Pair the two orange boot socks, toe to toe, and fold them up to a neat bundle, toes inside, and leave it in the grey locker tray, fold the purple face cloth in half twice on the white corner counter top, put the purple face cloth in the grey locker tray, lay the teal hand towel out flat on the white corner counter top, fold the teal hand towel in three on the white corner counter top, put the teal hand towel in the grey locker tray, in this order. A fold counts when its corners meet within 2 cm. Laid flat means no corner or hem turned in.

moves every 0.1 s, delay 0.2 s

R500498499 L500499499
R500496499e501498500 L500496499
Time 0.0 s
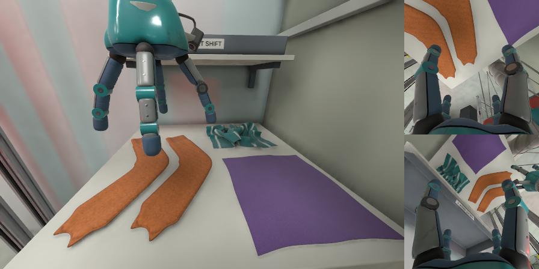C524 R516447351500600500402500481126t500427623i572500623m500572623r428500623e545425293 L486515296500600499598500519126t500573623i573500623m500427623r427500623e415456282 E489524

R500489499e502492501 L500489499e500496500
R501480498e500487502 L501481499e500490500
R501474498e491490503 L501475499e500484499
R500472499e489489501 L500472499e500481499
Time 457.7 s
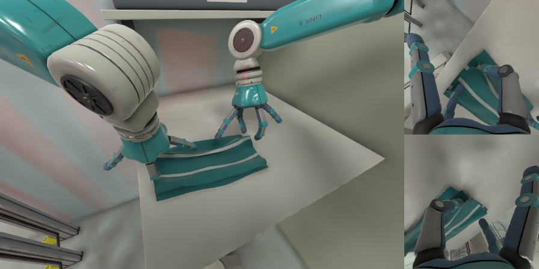C543 R534562319514593466529463411045t500471623i596500608m500529623r404500608e583485304 L474563297490596525472473592045t500529623i594500611m500470623r404500608e417476291 E494542

R500500475521508508500 L509499483495500498500
R500501476521508508500 L509501484495499498500
R501504478520508508500 L508504486495499498500
R500507482517507507500 L506507488496500498500
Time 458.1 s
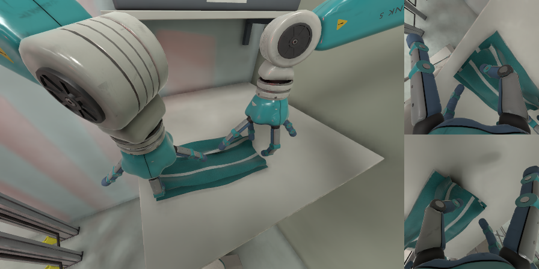C542 R535562308502600494521493402045t500471623i596500608m500529623r404500608e599480301 L479562289492598519471480594045t500529623i594500611m500470623r404500608e419477291 E494542

R500511488510504504500 L504510492
R500514494e499510498 L503514495
R500516497 L502516497
R500515499 L500515499
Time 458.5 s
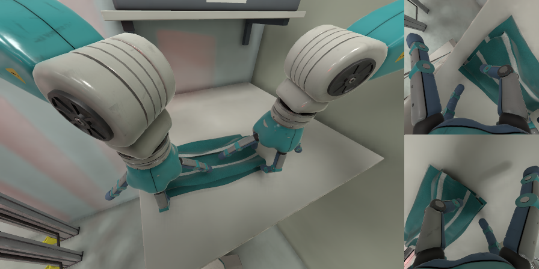C542 R535566302494599513513514402045t500471623i596500608m500529623r404500608e605484297 L481566284494599514470485594045t500529623i594500611m500470623r404500608e420481291 E494542

R501509499 L499509499
R500502499 L500502500500500500500
Lm500499502
hold
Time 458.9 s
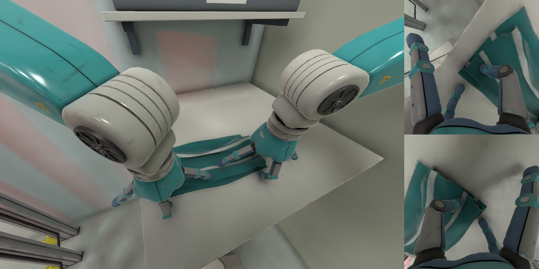C542 R535571302494599513513514402043t500471623i596500608m500527622r404500608e604488297 L481571284494599514471485594043t500529623i594500611m500472622r404500608e421486290 E494542

Rt500504500m500499501 Lt500496500i502500498m500501502
R500501502m500498501 L499501502t500495500m500502501
R500501503t500504500 L499502503m500503501
R499501504t500504500m500498501 L498502504t500495500i503500497m500503501
R499501504t500504500m500498501 L498502504t500495500m500503501
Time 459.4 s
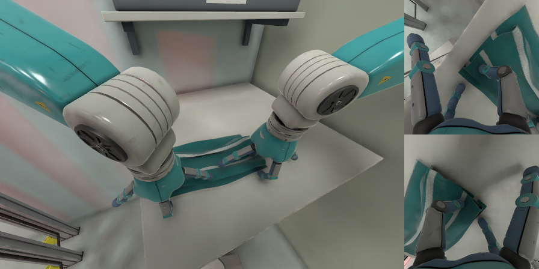C542 R535571302494599513513514402039t500474623i596500608m500526622r404500608e604488297 L481571284494599513471486594039t500526623i593500611m500474622r404500608e421486290 E494542

Rt500504500 L498501504t500495500m500502501
R500501503t500504500m500499502 L498501503t500495500m500502501
R499501504t500504500m500499502 L498501503t500495500
Rt500504500m500499502 L498501504t500495500m500502501
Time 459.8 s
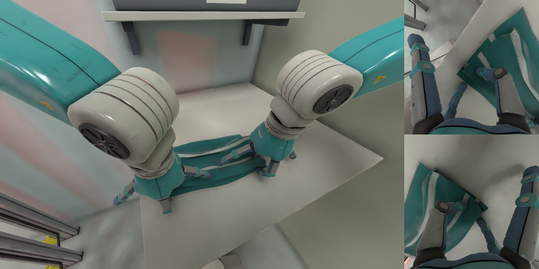C542 R535571303494599513513514402030t500479623i596500608m500522621r404500608e604488297 L481572285494599513470486594027t500520623i593500611m500479622r404500608e421486290 E494542

R499501503t500504500m500498501 Lt500495500
R500501504t500504500m500498501 L499500504t500495500m500501502
R500501504t500504500m500498501 L499500504t500495500m500501502
R500500503t500505500 L498500503t500495500m500502502
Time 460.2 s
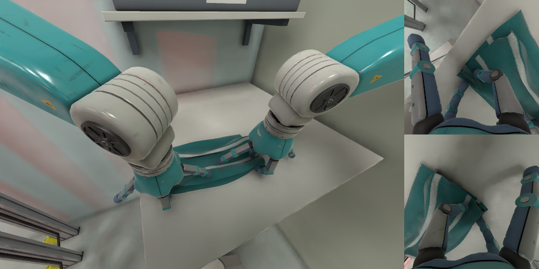C542 R534571304494599513513514402022t500483623i596500608m500519622r404500608e603488297 L481572286494599514471485594018t500514623i593500611m500483621r404500608e421486290 E494542

R499501503t500505500m500498501 L498500503t500495500m500502501
R499501503t500505500m500497501 L498501503t500495500m500503501e501497501
R500501503t500505500 L498501503t500495500m500504501
R500501503t500505500m500497501 L499501503t500494500
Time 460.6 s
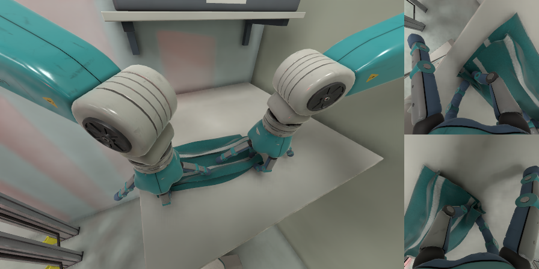C542 R534571305494599513513514402015t500488623i596500608m500516622r404500608e603488298 L481572287494599514470485594010t500509623i593500611m500485623r404500608e420485290 E494542

Rt500506500m500497501 Lt500498499
Rt500506500m500496501 Lt500488493i502500498m500516492r502500502
Rt500503499m500495500 Lt500479485i499500500m500529480r504500503
Rt500500499m500494500 Lt500473478i497500502m500536469r505500504
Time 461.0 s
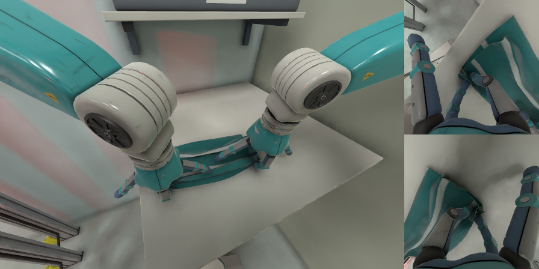C542 R533571306494599514513514402008t500493624i596500608m500514623r404500608e602487298 L480571288494599514470485594005t500505624i593500611m500487624r404500608e421484291 E494542

Rm500493499 L499501499i496500503r505500504
Rm500494499 Li497500502m500535470r505500504
Rm500494499 Li498500501r505500504
Rt500503498m500497498 Lr506500504
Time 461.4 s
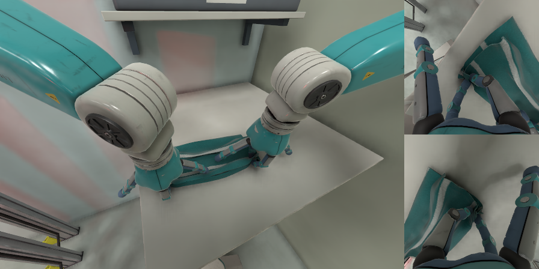C542 R533571306494599514513514402003t500493624i596500608m500510624r404500608e602487298 L480572289494599514470485594000t500503623i587500616m500489623r408500612e421484291 E494542

Rt500514492i498500502m500482489r502500502 Li501500499r506500504
R501500502t500524484i496500503m500470476r503500503 L499499500r506500504
R500489503t500528478i495500504m500464467r505500504 L499489501r506500503
R499477505i495500504r505500504 L499478504r506500503
